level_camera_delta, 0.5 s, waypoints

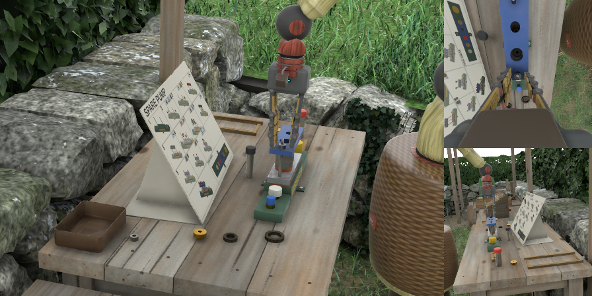R 178 638 1654, -1 100 0, 97 1 -26, 31. Base. Camera 804, 2 38 93, 100 -5 0

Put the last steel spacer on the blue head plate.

R469444464500500500507 B500500500
